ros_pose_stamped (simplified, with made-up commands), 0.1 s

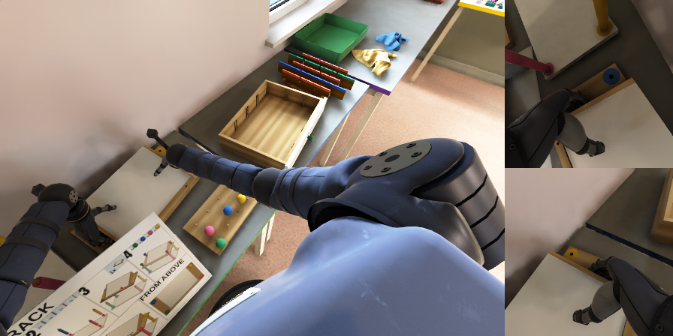R 682 -95 61, 35 60 -72, 51 -77 -39, 84, tips 15 0 124, 21 99 124, 4 100 125, -13 99 121, -26 94 107. L 611 151 54, 25 -49 -84, 37 -75 54, 84, tips 15 -1 125, 21 -99 124, 4 -100 124, -12 -100 121, -28 -95 107. Base. Head -40 56. Camera 103 -46 766, 42 -36 -83, -64 -77 0
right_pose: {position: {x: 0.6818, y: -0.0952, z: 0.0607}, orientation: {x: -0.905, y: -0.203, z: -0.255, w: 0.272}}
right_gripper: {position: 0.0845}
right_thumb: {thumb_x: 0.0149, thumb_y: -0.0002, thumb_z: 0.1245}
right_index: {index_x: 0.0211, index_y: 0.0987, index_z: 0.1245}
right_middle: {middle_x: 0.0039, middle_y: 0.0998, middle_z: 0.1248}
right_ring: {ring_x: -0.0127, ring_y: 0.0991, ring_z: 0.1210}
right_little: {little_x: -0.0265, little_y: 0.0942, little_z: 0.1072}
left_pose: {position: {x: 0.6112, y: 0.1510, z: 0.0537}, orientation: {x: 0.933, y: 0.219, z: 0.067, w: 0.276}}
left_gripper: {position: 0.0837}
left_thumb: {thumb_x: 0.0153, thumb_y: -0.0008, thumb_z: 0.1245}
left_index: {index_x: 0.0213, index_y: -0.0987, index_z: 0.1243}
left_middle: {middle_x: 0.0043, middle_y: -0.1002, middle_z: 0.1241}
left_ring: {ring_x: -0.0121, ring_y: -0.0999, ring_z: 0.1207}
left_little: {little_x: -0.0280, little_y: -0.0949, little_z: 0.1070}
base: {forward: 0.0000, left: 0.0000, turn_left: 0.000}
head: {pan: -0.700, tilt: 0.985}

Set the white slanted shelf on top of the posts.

right_pose: {position: {x: 0.6798, y: -0.0827, z: 0.0627}, orientation: {x: -0.903, y: -0.202, z: -0.253, w: 0.283}}
right_gripper: {position: 0.0704}
right_thumb: {thumb_x: 0.0150, thumb_y: -0.0001, thumb_z: 0.1245}
right_index: {index_x: 0.0211, index_y: 0.0915, index_z: 0.1253}
right_middle: {middle_x: 0.0039, middle_y: 0.0897, middle_z: 0.1248}
right_ring: {ring_x: -0.0127, ring_y: 0.0911, ring_z: 0.1215}
right_little: {little_x: -0.0284, little_y: 0.0961, little_z: 0.1067}
left_pose: {position: {x: 0.6145, y: 0.1390, z: 0.0558}, orientation: {x: 0.929, y: 0.218, z: 0.070, w: 0.292}}
left_gripper: {position: 0.0687}
left_index: {index_x: 0.0213, index_y: -0.0911, index_z: 0.1259}
left_middle: {middle_x: 0.0043, middle_y: -0.0900, middle_z: 0.1257}
left_ring: {ring_x: -0.0131, ring_y: -0.0917, ring_z: 0.1217}
left_little: {little_x: -0.0279, little_y: -0.0952, little_z: 0.1075}
